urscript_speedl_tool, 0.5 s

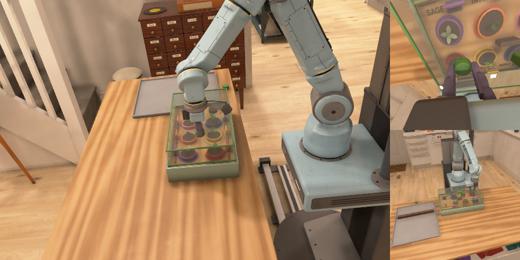R -56 616 872, 0 100 1, -2 -1 100, 28. Base. Camera 760, -6 57 82, 99 11 0

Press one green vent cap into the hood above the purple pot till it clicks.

speedl(in_tool([0.000, 0.000, -0.012, -0.01, 0.00, 0.00]), a=5)
rq_move(121)
set_base([0.000, 0.000, 0.000])
